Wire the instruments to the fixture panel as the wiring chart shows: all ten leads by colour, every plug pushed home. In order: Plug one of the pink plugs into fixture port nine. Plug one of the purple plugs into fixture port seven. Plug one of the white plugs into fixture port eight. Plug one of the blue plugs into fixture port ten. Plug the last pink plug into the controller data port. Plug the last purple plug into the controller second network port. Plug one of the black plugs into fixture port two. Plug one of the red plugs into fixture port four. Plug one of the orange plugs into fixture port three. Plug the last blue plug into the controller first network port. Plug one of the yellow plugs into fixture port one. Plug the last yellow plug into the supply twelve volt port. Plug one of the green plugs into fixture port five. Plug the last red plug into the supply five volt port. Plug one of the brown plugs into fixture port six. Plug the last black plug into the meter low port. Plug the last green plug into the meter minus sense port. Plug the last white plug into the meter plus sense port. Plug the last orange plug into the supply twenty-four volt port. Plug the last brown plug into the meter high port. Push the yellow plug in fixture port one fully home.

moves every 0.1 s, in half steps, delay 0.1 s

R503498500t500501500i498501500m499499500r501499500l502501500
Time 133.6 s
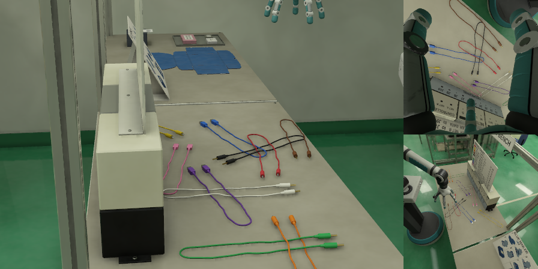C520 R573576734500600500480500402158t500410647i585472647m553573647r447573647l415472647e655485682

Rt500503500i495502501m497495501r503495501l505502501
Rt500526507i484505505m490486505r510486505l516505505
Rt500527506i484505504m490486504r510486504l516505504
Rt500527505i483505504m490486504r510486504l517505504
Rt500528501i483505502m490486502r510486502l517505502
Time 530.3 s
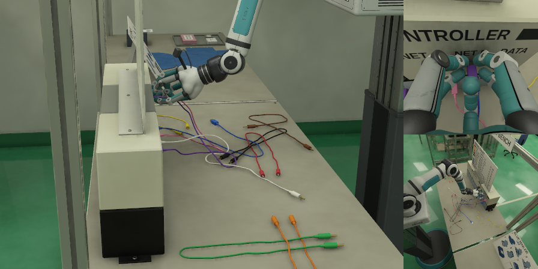C520 R467632697410543507537566566026t500481646i519494647m514518647r513483593l483493643e559512716

Rm499498500l495498499
hold
Rm499498500
Rt500498500m499499500
hold
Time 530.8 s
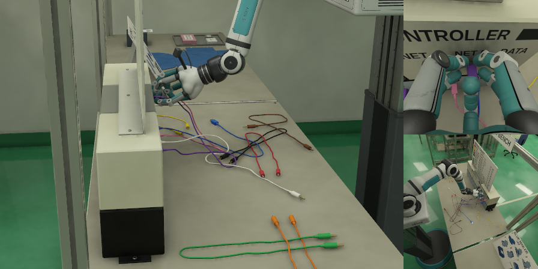C520 R467632697410543507537566566024t500481646i519494647m512515647r513483593l478491642e559512716

Rt500497501
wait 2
Rt500497502
hold
Rt500498502
R504496504497498494500
R509496508495494487500
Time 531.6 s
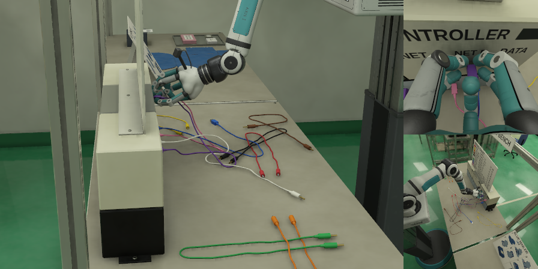C520 R467632697411544506537566565025t500480647i519494647m512516647r513483593l478491642e559511716

R514498508491488478500
R522498509486484471500
R522496509488486472500t500500499l502501502
R517498511492490479500m500501499l504503501
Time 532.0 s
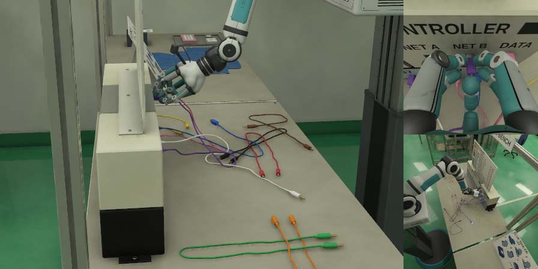C520 R471632699420560494543563564026t500479647i519494647m512516647r513483593l478491643e558502723

R512498505495494487500t500501499l504503501
Rl502502502
R501498501500498497500
Rl499500502
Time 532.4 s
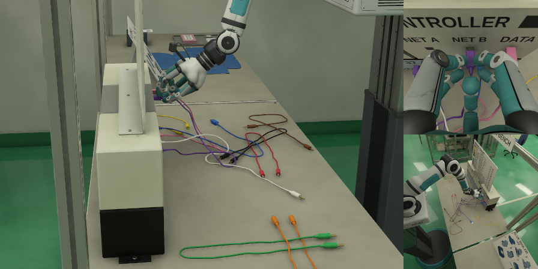C520 R472632699424564491545562564025t500480646i519494647m512516646r513483593l481494645e558499724

hold
Rt500496500i504499500m496495500l507502500
Rm494493498l508503499
Rm494492497l509503498
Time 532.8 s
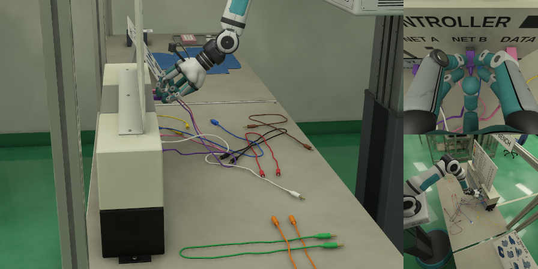C520 R472632699424565491545562565024t500477646i521493647m509513646r513483593l485495646e558499725

Rm493491496l511503496
Rm494491495l511503495
Rm493491495l511504494
Rm493491493l512505492
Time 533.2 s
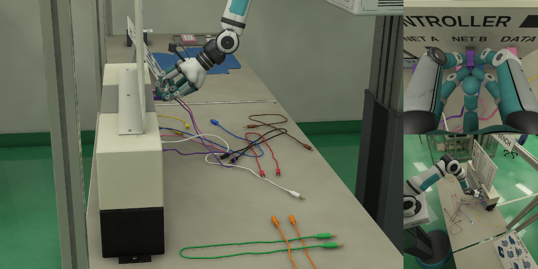C520 R472633699424565491545562565021t500476646i523492647m506507644r513483593l491497645e558499725

R500496503
Rm493492494
hold
hold
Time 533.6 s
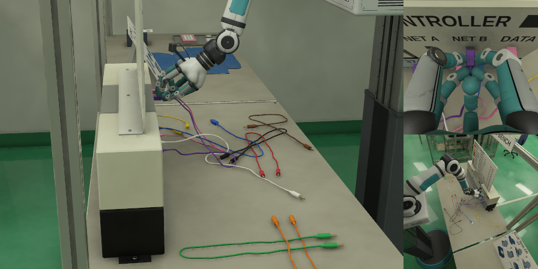C520 R472632699424565491545562565020t500476646i523492647m506506644r513483593l492496645e558499725

R496496502
R492496500
R487494499
R484492499
R484492499
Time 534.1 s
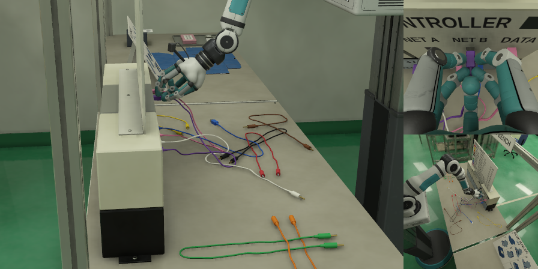C520 R472632699425565491545561565021t500476646i523492647m505508645r513483593l491498645e558499725

R482492499m494489493l513502492
Rm495488493
R484492499499500504500
Rl515500492
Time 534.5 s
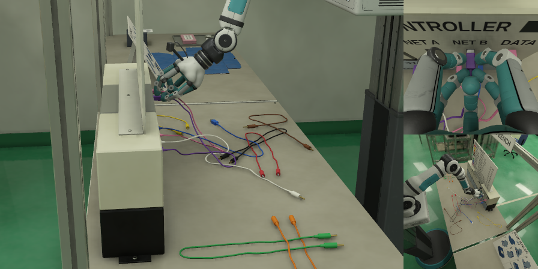C520 R471632699425566491545561565022t500476646i523492647m504510645r513483593l489500645e558499725

hold
hold
hold
hold
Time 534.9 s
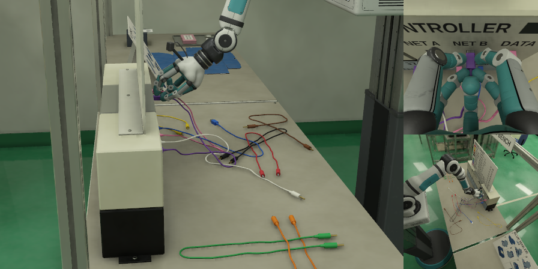C520 R471632698425565491545561565022t500476646i523492647m504510645r513483593l490499645e558499725

hold
R486496501
R484494499
R482492499
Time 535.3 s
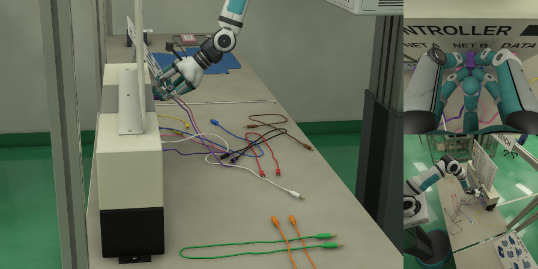C520 R470632698425565491545561565021t500476646i523492647m505509645r513483593l490498645e558500725

R480492498
hold
hold
R487496499
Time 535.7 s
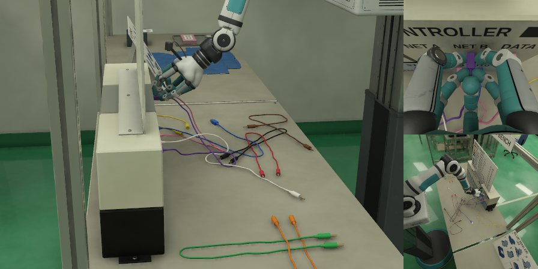C520 R470631698425565491545561565022t500476646i523492647m505510645r513483593l490499645e558500725

R492500500
hold
R492498500
hold
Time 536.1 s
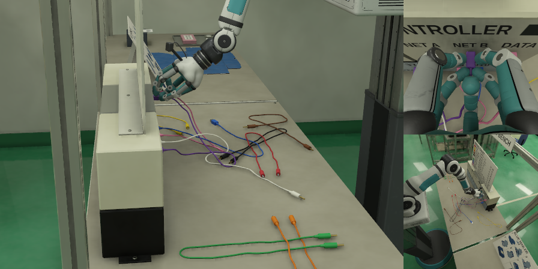C520 R470632698425565491545561565021t500476646i523492647m506508645r513483593l491497645e558500725

hold
Rm504506500l493498500
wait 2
Rm506505500l494496500
Rm506504500l494496500
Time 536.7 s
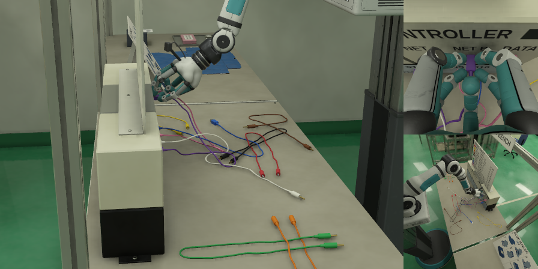C520 R469632698424564491545562565025t500476646i523492647m509513645r513483593l485496645e557500725

Rm504504500l494497500
Rm501502502l497500502
Rm499500502l500501502
hold
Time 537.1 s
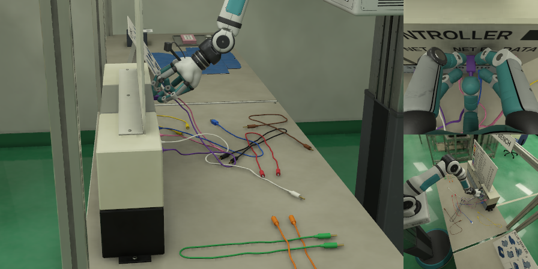C520 R469632698424564490544562565029t500476646i523492647m514518646r513483593l479493646e557500725

hold
hold
R506492503
R510484504
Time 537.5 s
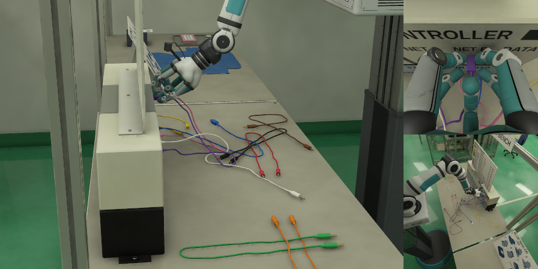C520 R469631698424564490544562565028t500476646i523492647m513517647r513483593l480494646e558500725

R523476505
R536470506500502497500
R543464510497510497500
R547464514497518497500
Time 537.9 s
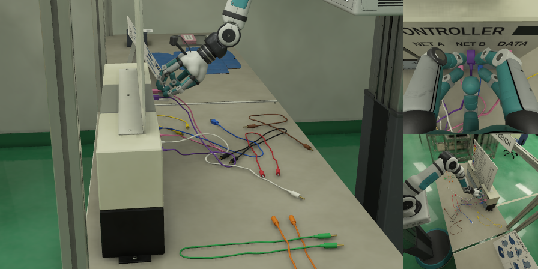C520 R474626699425565491546562564028t500476646i523492647m513517647r513483593l480494646e560494725

R549470518494532497500
R545478520490544496500
R539486523488552495500
R538488524488558495500
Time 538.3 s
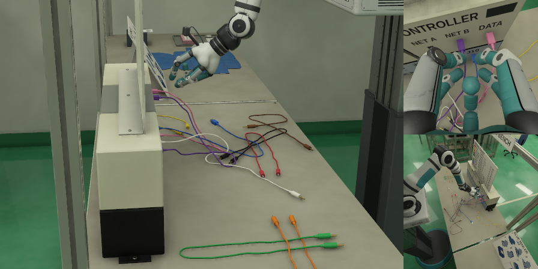C520 R484621703426567507562564546028t500476646i523493647m512517647r513483593l480494646e566486722

R542490525490560496500
R545492525489562498500
R549492524489562498500
R550492522490562496500
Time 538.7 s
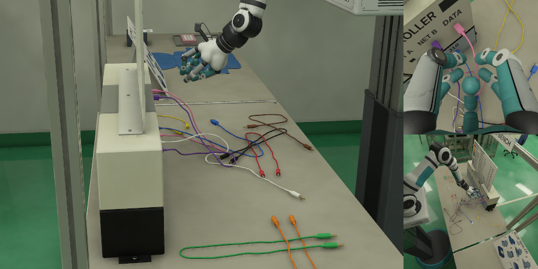C520 R494619709438571534576565504028t500476646i523493647m512517647r513483593l480494646e571484716

R555494523490562496500
R557496523491562497500
R557496523491562497500
R559498522491562497500
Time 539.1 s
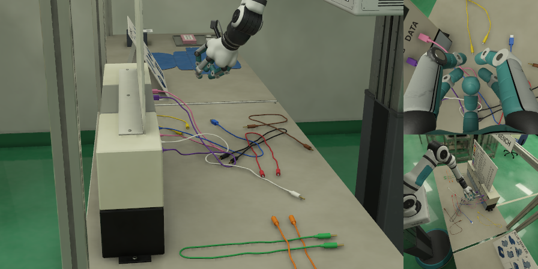C520 R507618714460575553570562465028t500476646i523493647m512517647r513483593l480494646e573483714

R560500520491562497500
R562500519491562497500
R563500520491562497500
R560502520493562499500
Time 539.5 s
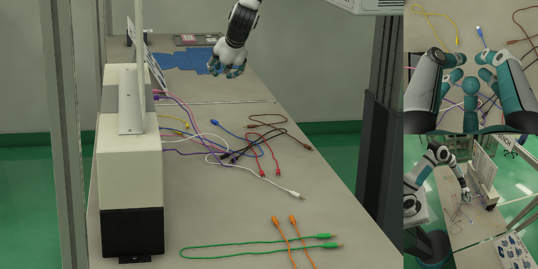C520 R521619718487579560547558434028t500476646i523493647m512517647r513483593l480494646e572483715

R559504519493562499500
R559504519493562496500
R557504518493564496500
R554506518493564496500
